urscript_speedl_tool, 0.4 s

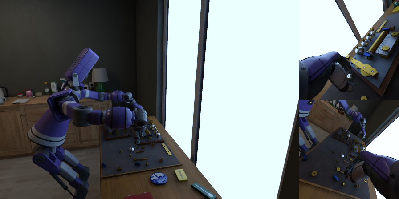R -72 544 1008, 0 100 0, -8 0 100, 0, tips 15 42 124, 24 51 125, 6 50 125, -10 41 61. L -99 626 1659, 2 100 -1, -99 2 14, 47, tips 15 -16 124, 24 -78 126, 7 -78 125, -10 -41 66. Base. Camera 748, 0 27 96, 100 0 0

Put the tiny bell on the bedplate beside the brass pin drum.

speedl(in_tool([0.000, 0.000, 0.000, 0.00, 0.00, 0.00]), a=5) # right
rq_move(255) # right
set_thumb([0.000, 0.000, 0.000]) # right
set_index([0.000, 0.000, 0.000]) # right
set_middle([0.000, 0.000, 0.000]) # right
set_ring([0.000, 0.000, 0.000]) # right
speedl(in_tool([-0.090, -0.117, 0.118, 0.02, -0.01, -0.45]), a=5) # left
rq_move(126) # left
set_thumb([0.000, 0.000, 0.000]) # left
set_index([0.000, 0.000, 0.000]) # left
set_middle([0.000, 0.000, 0.000]) # left
set_ring([0.000, 0.000, 0.000]) # left
set_base([0.000, 0.000, 0.000])
